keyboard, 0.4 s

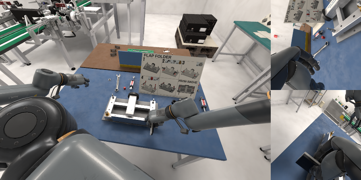R 96 570 238, -5 100 2, -99 -5 13, 6, tips 17 38 123, 25 60 125, 6 60 124, -14 43 56. L -344 502 471, -22 87 44, -90 0 -44, 30, tips 17 -24 123, 26 -70 124, 6 -70 124, -13 -40 67. Base. Head 31 49. Camera 658, 0 76 65, 100 0 0

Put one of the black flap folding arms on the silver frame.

R> f5 x6
